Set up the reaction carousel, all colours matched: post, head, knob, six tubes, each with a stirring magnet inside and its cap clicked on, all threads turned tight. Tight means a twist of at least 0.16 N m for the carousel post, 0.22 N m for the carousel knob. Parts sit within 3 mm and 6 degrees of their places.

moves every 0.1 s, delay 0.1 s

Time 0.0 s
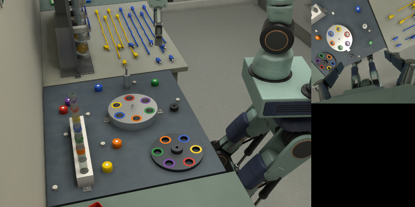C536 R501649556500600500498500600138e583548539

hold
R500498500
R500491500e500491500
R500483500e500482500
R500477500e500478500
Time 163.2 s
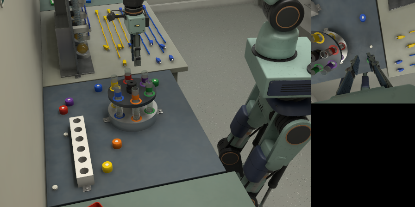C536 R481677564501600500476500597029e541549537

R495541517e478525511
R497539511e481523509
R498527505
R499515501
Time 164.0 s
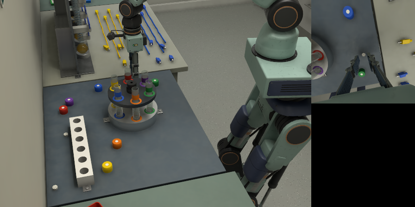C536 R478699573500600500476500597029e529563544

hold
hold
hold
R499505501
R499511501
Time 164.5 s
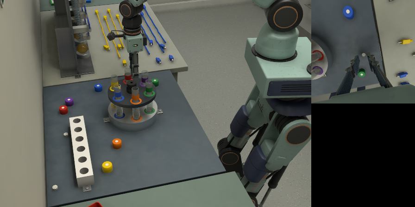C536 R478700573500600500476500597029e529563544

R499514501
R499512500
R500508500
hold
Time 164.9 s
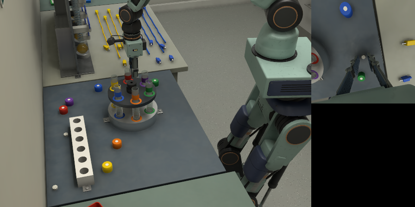C536 R478705573500600500476500597029e526566545

hold
R500500501500500500470
hold
R500500500
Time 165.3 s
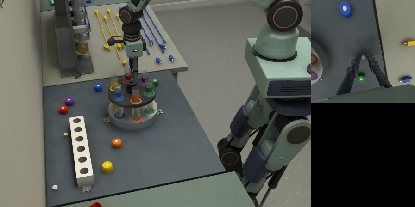C536 R478705573500600500476500597023e526566545

hold
hold
hold
hold
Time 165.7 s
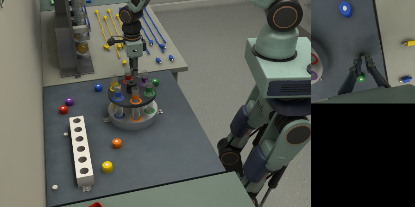C536 R478705573500600500476500597013e526566545

hold
R500494500
R500486500
R500474498
R500463496
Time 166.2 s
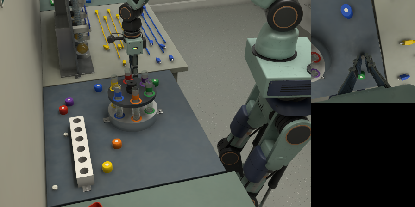C536 R478701573500600500476500597013e527565544

R500455491
R500453486
R499456481
R498458474
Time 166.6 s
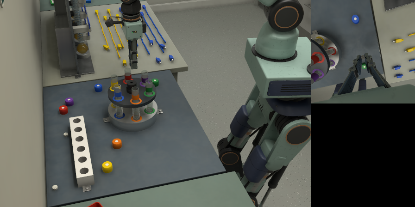C536 R478682568500600500476499597013e536554540

R498464468
R497468463
R497473458e515489478
R497478456
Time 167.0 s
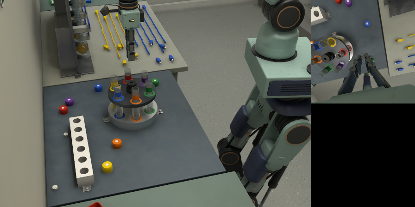C536 R476666554500600501476499597013e544546532

R497485458
R497491463
R498499474
R499505487
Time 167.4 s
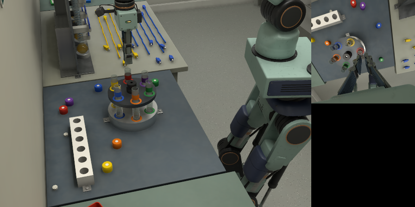C536 R475660536500600501476499597013e549543524

R500506496
R500503499
hold
hold
R500500500
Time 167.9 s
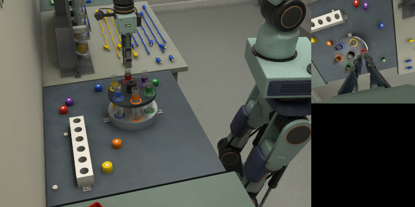C536 R475662534500600500476500597013e548544523

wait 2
R500504501
R499507501
R499508501
R499507500
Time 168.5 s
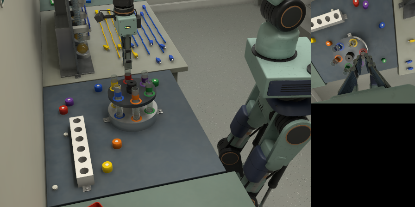C536 R475664535500600500476500597013e547544523

R500504500
hold
hold
R500500500500500500510
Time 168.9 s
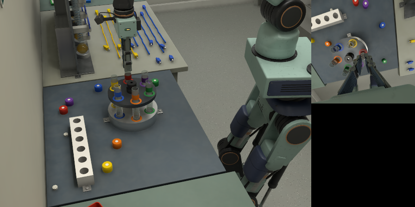C536 R474665535500600500476500597013e546545523

R500500500500500500506
hold
hold
hold
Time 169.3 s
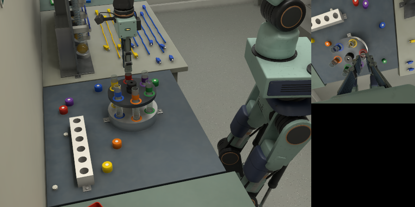C536 R474665535500600500476500597019e546545523

hold
hold
hold
R499494499500500500510
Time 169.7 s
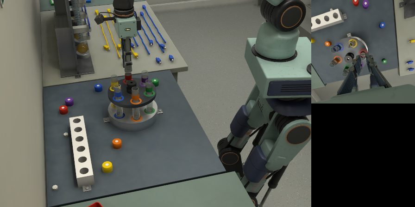C536 R474665535500600500476500597019e546545523

R496487497500500501500
R485485488499500502500
R474489479499500502500
R464500471500500502500
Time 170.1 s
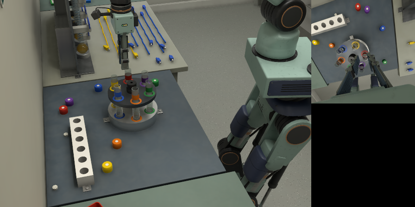C536 R470660531498600499476500597029e547544523

R460510467500499503500
R459517467499500504500
R460520469499500504500
R461523469499500504500
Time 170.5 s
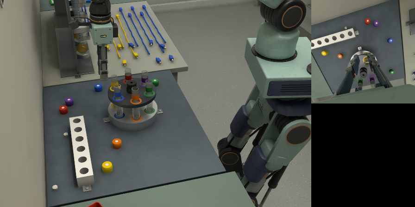C536 R453665518494600499476499597029e538554517

R461525468499500504500
R462527470498500504500
R463529471498500504500
R464533473499500504500
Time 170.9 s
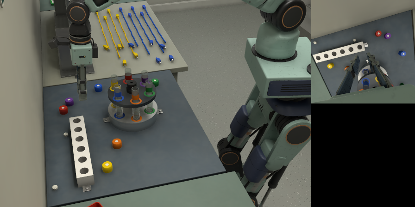C536 R437676505490600498475500597029e526570512

R467535474499500504500
R473538479499500505500
R480538485
R488529492499500503500
